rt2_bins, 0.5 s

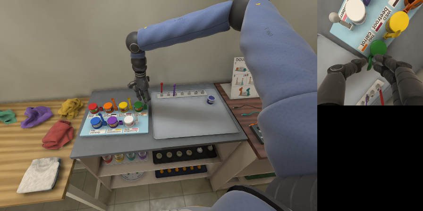R 773 -99 115, -1 -1 -100, 94 34 -2, 19, tips 0 -21 177, 15 20 178, -15 20 178. Base. Head -15 46. Camera 136 -26 721, 67 -18 -72, -26 -97 0

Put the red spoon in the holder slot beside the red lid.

0 154 95 175 127 122 141 223 128 128 128 128 128 128 128 128 128 128 128 128 128 128
